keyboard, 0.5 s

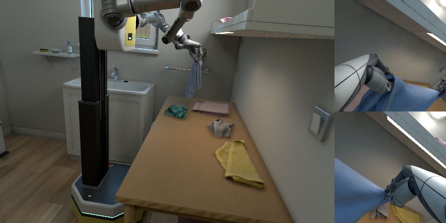R 210 155 1484, 31 95 -4, 93 -31 -22, 0, tips 17 38 133, 24 51 135, 6 51 136, -11 51 132. L 265 158 1711, -3 50 -86, -100 0 4, 1, tips 16 -36 135, 25 -53 135, 4 -54 136, -11 -53 131. Base. Camera 1363, 3 33 94, 100 -8 0

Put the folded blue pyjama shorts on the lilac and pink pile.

L> x1 B 17 90 0.1
